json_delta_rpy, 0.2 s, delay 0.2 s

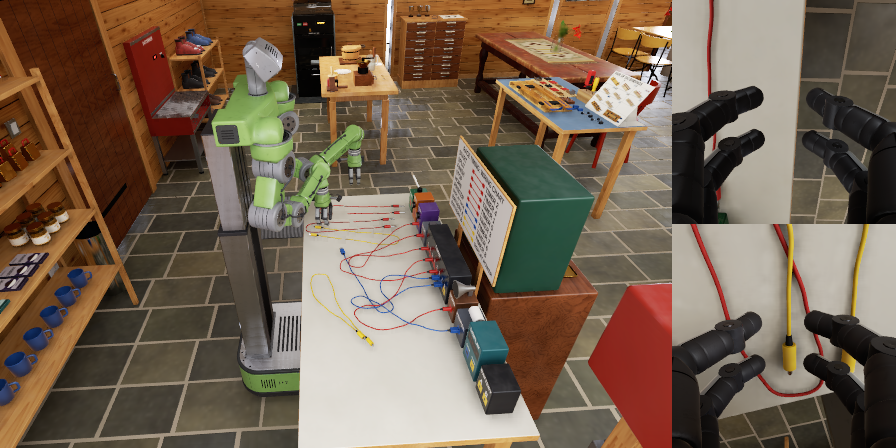R 240 145 850, 5 -1 -100, -28 -96 0, 30, tips 18 -23 147, 18 23 146, -18 23 147, -18 -23 146. L 399 412 902, 0 0 -100, 0 100 0, 30, tips 18 23 147, 18 -23 147, -18 -23 147, -18 23 147. Base. Camera 239 -1412 1918, 3 82 -57, 100 -5 -3

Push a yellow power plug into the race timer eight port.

{"right": {"position": {"x": -6.0, "y": 0.7, "z": -2.6}, "grip": 0.22, "thumb": {"thumb_x": 0.0, "thumb_y": 2.0, "thumb_z": -0.1}, "index": {"index_x": 0.0, "index_y": -0.9, "index_z": 0.0}, "middle": {"middle_x": 0.0, "middle_y": -0.9, "middle_z": -0.1}, "ring": {"ring_x": 0.0, "ring_y": 1.8, "ring_z": -0.1}}}
